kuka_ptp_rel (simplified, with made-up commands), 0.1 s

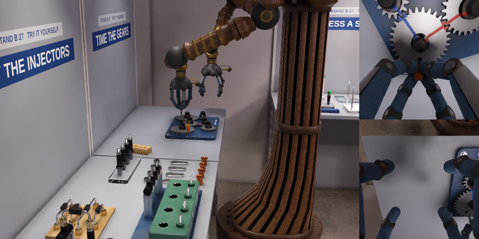R joints 72 101 -136 141 57 -54 29, 366 -362 148, 0 0 -100, 70 71 0, 120, tips 0 -70 179, 69 0 179, 0 70 179, -69 0 179. L joints 3 65 -97 89 65 -84 25, 529 -187 97, -1 1 -100, -43 90 1, 11, tips 0 15 178, 16 0 178, 0 -16 178, -15 0 178. Torso joints 444. Base. Camera 163 2208 742, 15 -95 -29, -99 -15 0

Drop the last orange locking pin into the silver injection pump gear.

R: PTP_REL {A1 0.04, A2 0.02, A3 -0.02, A4 -0.02, A5 0.00, A6 0.06, A7 -0.06}
R: GRIP(120.2)
L: PTP_REL {A1 -0.05, A2 0.01, A3 0.01, A4 -0.04, A5 0.01, A6 -0.01, A7 0.01}
L: GRIP(0.0)
